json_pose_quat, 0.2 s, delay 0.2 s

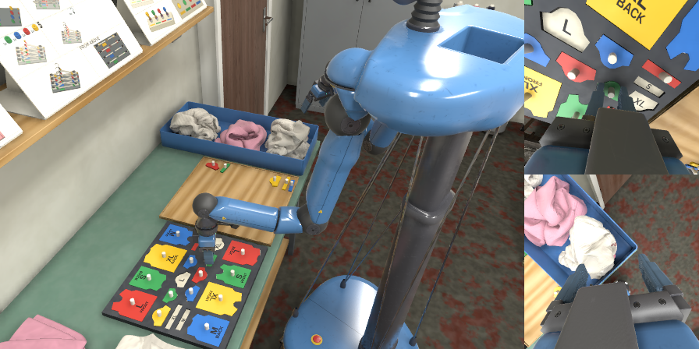R 517 -308 227, 41 -9 -91, -21 -98 0, 94. L 366 451 34, 0 0 -100, 68 -73 0, 28. Base. Camera -355 1058 1105, 51 -60 -62, -75 -66 2
{"right": {"position": [0.517, -0.308, 0.227], "rotation": [0.022, 0.971, -0.102, 0.215], "gripper": 0.094}, "left": {"position": [0.366, 0.451, 0.034], "rotation": [0.001, -0.930, -0.368, 0.002], "gripper": 0.028}, "base": [0.000, 0.000, 0.000]}

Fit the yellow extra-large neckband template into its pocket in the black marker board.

{"left": {"position": [0.366, 0.451, 0.046], "rotation": [0.001, -0.930, -0.368, 0.001]}}
